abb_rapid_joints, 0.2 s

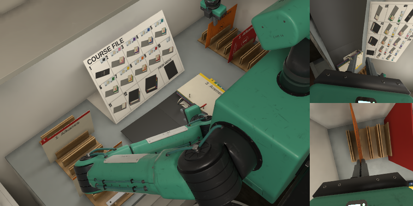R joints 77 57 -101 74 74 -73 -66, 628 -546 994, -1 -26 -97, -100 2 0, 2. L joints 50 19 -108 127 -9 -90 5, 371 -53 1008, 70 -33 -63, 62 -15 77, 28. Torso joints 835. Base. Camera -86 574 2086, 42 -43 -79, -72 -70 0
T_ROB_R: MoveAbsJ [76.9,57.2,-100.6,73.9,74.0,-72.9,-66.4], vmax, fine, tool0;
T_ROB_R: g_MoveTo 2.2;
T_ROB_L: MoveAbsJ [50.3,18.5,-107.7,127.3,-9.0,-90.4,5.5], vmax, fine, tool0;
T_ROB_L: g_MoveTo 28.0;
Set_torso [835.4];
Set_base [0.0,0.0,0.0];

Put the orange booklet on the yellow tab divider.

T_ROB_R: MoveAbsJ [79.1,59.9,-99.5,78.3,73.1,-74.9,-65.2], vmax, fine, tool0;
T_ROB_R: g_MoveTo 0.1;
T_ROB_L: MoveAbsJ [50.3,18.5,-107.8,127.6,-9.1,-90.7,5.5], vmax, fine, tool0;
Set_base [0.1,0.0,0.0];
